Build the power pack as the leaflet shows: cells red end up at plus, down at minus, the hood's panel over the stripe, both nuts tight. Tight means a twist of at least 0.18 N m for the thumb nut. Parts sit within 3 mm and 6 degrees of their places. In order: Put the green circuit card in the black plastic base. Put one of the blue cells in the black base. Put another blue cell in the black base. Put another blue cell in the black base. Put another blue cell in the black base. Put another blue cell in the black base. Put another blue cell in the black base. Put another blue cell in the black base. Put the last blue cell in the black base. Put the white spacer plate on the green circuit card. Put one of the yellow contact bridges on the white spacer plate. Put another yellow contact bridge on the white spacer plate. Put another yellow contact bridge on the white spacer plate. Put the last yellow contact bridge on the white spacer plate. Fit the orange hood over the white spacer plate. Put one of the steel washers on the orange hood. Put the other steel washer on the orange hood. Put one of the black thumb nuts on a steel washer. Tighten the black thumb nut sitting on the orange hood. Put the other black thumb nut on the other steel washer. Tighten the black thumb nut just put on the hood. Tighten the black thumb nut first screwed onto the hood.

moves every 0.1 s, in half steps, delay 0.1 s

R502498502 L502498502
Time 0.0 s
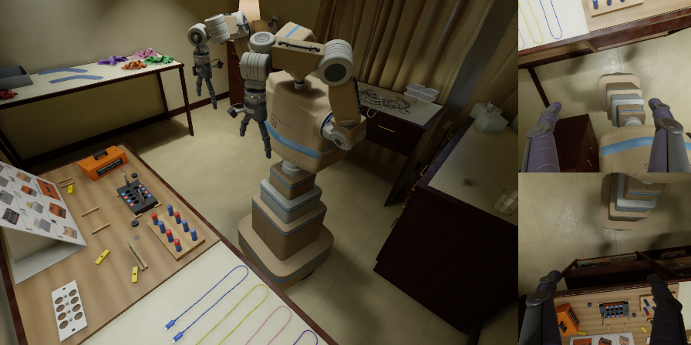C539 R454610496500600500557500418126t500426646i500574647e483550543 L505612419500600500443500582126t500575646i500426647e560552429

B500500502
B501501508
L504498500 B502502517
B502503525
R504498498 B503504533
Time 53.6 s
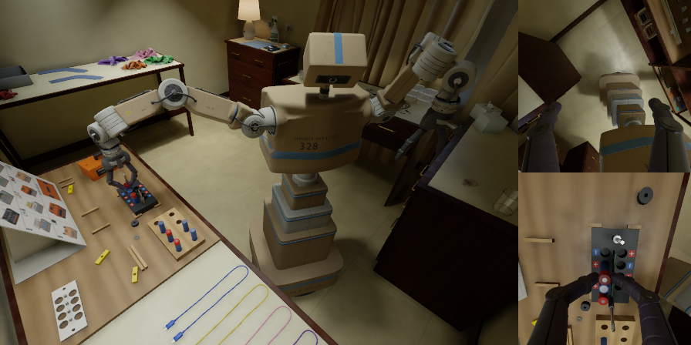C539 R383667425500600500571500571013t500485645i500515646e436586449 L632612408500600500403500475126t500575646i500426647e643552463

R502512504
R502504502
R502498502
hold
hold
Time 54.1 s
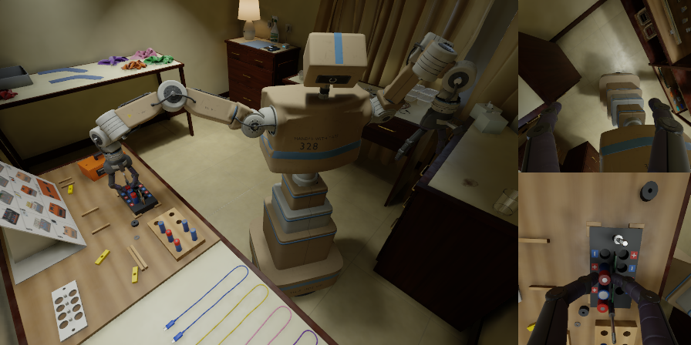C539 R383670426500600500571500571013t500485645i500515646e436587449 L633612408500600500403500475126t500575646i500426647e643552463

Rt500506498i500491497
Rt500502499i500497499
Rt500499500i500501500
Rt500497500i500503500
Rt500496500i500504500
Rt500497500
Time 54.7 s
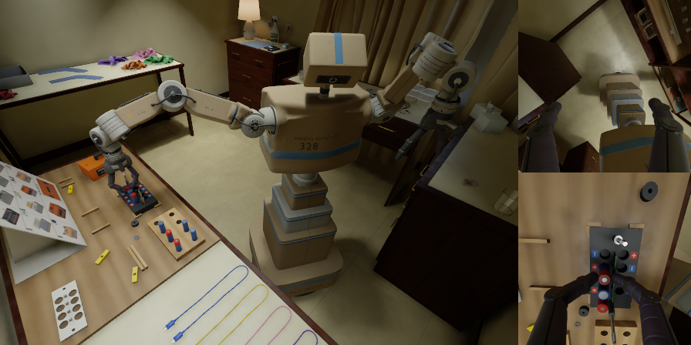C539 R383670426500600500571500571020t500481646i500518646e436587449 L632612408500600500403500475126t500575646i500426647e643552463

hold
Rt500499500i500502500
R502492502
R504474500
R510454495t500499500
R530438476
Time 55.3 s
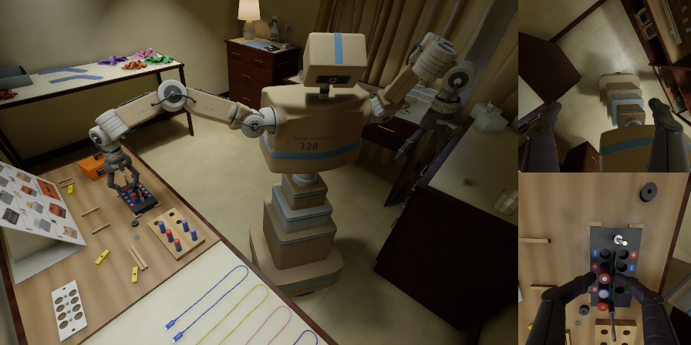C539 R383665425500600500571500571024t500480646i500520646e437584449 L632612408500600500403500475126t500575646i500426647e643552463

R551432456
R569450439
R577474429
R582492426e509492487
R584502424e505498482
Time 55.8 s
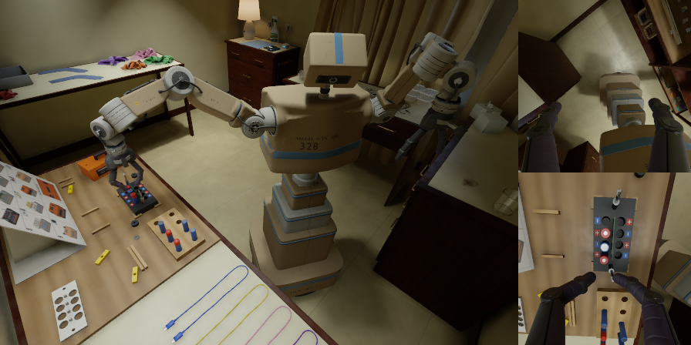C539 R399655410499600500571501571025t500479646i500520646e443575447 L633612408500600500403500475126t500575646i500426647e643552463

R582508426e506502474
R581512428
R581518430
R575520433
R556524450
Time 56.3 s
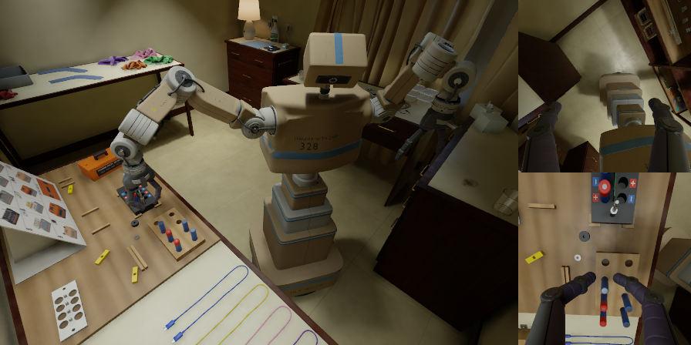C539 R420659390499600500571500571025t500479646i500520646e446576438 L632612408500600500403500475126t500575646i500426647e643552463

R534524472
R515516489
R506504498
hold
R502496502
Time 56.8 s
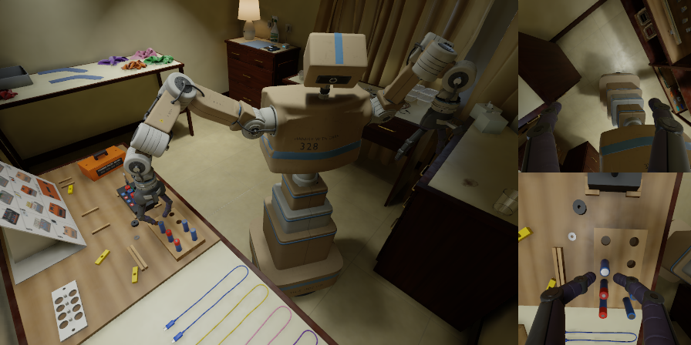C539 R427664384500600500571500571025t500479646i500520646e445578436 L632612408500600500403500475126t500575646i500426647e643552463

hold
hold
R502510502
R502522502502500500500
R500526504
R500522504
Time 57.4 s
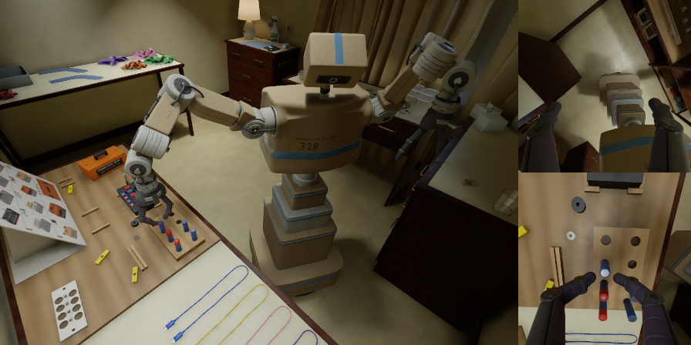C539 R426668384500600501571499571025t500479646i500520646e444580434 L632612408500600500403500475126t500575646i500426647e643552463

R502516504
R502510502
hold
hold
hold
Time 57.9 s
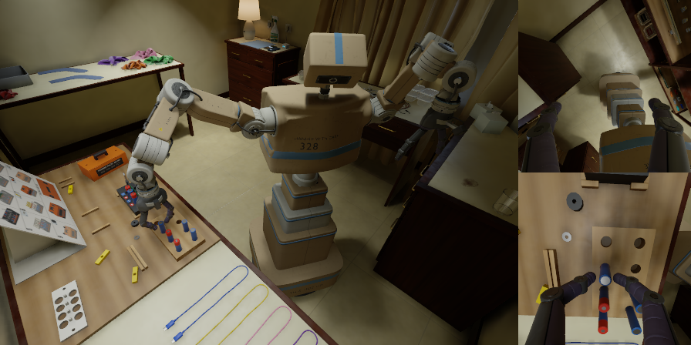C539 R426671384500600501571500571025t500479646i500520646e443582434 L632612408500600500403500475126t500575646i500426647e643552463

Rt500504500i500496500
hold
Rt500504500i500496500
Rt500504500i500495500
Rt500504500
Rt500499500i500499500
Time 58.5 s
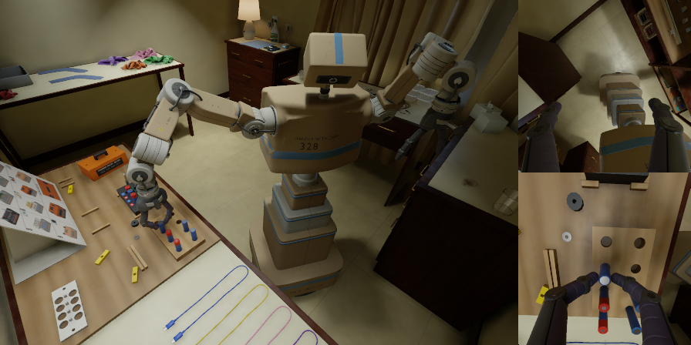C539 R426671384500600501571500571016t500484646i500516647e443582434 L632612408500600500403500475126t500575646i500426647e643552463

Rt500506498i500489496
Rt500513494i500479490
R502496504t500519491i500473486
R502484504
R502466502t500519492i500474487
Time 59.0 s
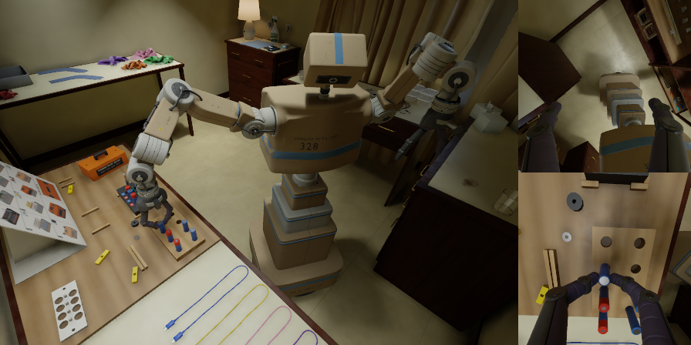C539 R426670384500600501571500571012t500485645i500514646e444581434 L632612408500600500403500475126t500575646i500426647e643552463

R502442502
R502424502
R502434504
R504460502
R502482502
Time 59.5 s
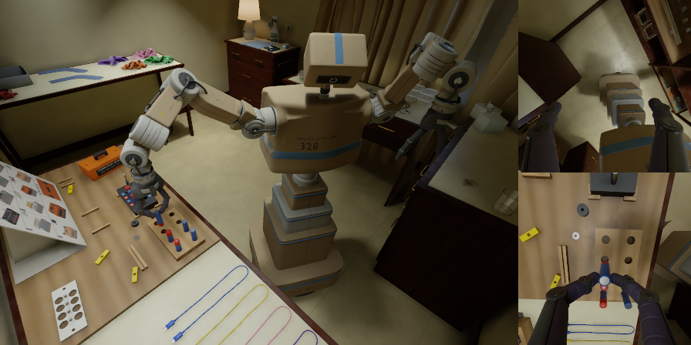C539 R427656384500600500571500571012t500485645i500514646e449574435 L633612408500600500403500475126t500575646i500426647e643552463

hold
R502496504
hold
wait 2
R478482524
R454466547
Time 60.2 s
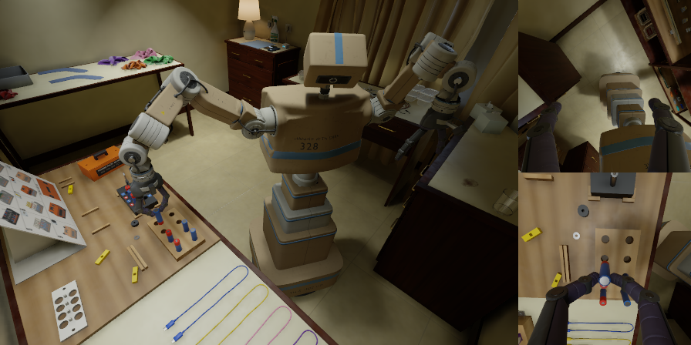C539 R425655386500600501571499571012t500485645i500514646e449573436 L633612408500600500403500475126t500575646i500426647e643552463

R439452564
R433448571
R431446573500500500500
R429448573
R426458575
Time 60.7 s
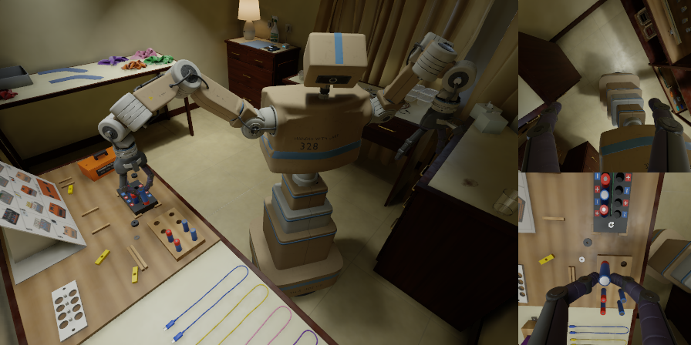C539 R406642403501600500571500571012t500485645i500514646e450569442 L632612408500600500403500475126t500575646i500426647e643552463

R424474577
R422494581
R422514581
R424528577
R431540573
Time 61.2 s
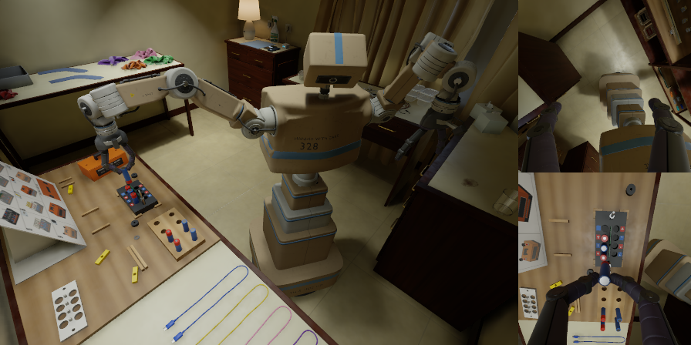C539 R387641421501600500571499571012t500485645i500514646e444577441 L632612408500600500403500475126t500575646i500426647e643552463

R450564553
R474582530
R491576513
R500554504
R504526500
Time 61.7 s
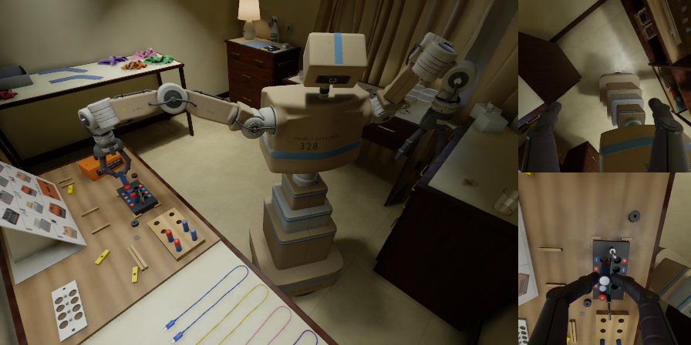C539 R378659431501600500571499571012t500485645i500514646e437587445 L632612408500600500403500475126t500575646i500426647e643552463

R502508500
hold
hold
hold
R504508502498500504500
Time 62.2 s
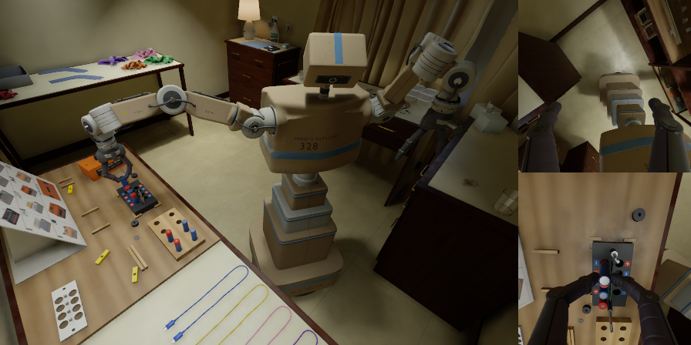C539 R378662430500600500571499571012t500485645i500514646e436588446 L632612408500600500403500475126t500575646i500426647e643552463

R504516502496500504500
R504516502
R502512502500500502500
R502516500
R504518500
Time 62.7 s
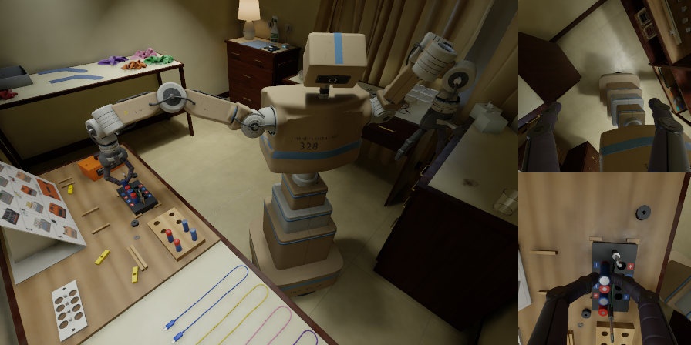C539 R378667430498600499571502571012t500485645i500514646e435588449 L632612408500600500403500475126t500575646i500426647e643552463

R504516502
R502512504
hold
hold
R502498502
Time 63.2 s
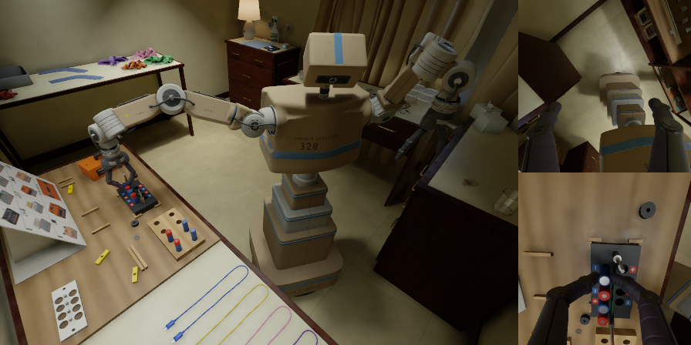C539 R378670430498600499571502571012t500485645i500514646e435590450 L632612408500600500403500475126t500575646i500426647e643552463

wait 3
Rt500510496i500486495
Rt500499500i500499500
Rt500498500i500502500
Rt500496500i500504500
hold
hold
Rt500499500
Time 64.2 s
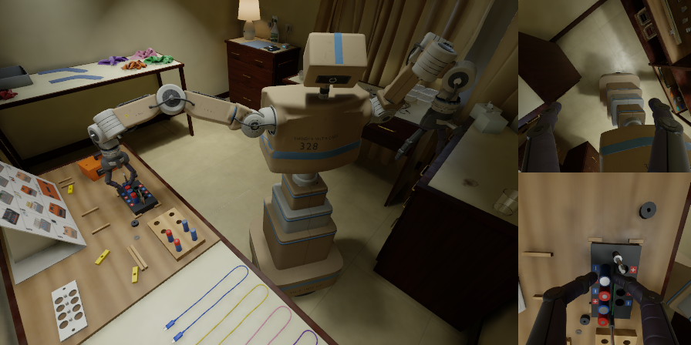C539 R378670430498600499571502571021t500481646i500519646e434590450 L632612408500600500403500475126t500575646i500426647e643552463

Rt500499500i500501500
R504484502t500498500i500502500
R504464502e505494488
R514442495498504500500
R536428481498510500500
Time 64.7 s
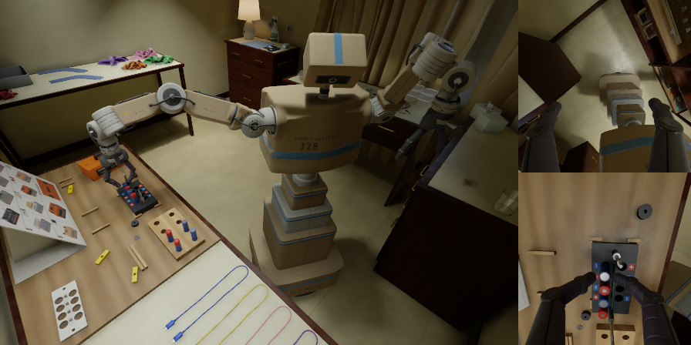C539 R379664429498600498571503570025t500479646i500520646e436587449 L632612408500600500403500475126t500575646i500426647e642552463

R561438464500516498500
R582464452500520498500
R592486443500524498500e515468521
R597494441500526498500e515472515
R599498439500528498500e514478503
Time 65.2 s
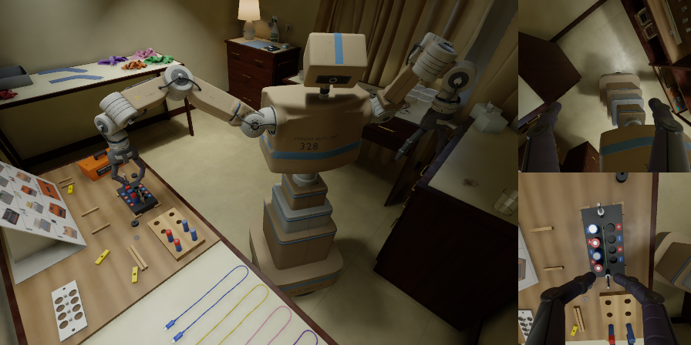C539 R401655415498600499585502553025t500479646i500520646e441576455 L632612408500600500403500475126t500575646i500426647e642552463

R599502439500528498500e508488495
R597506439500526496500e507492484
R597508439498526496500e504498476
R597510441498528496500e500506470
R597512441498528496500e501510462
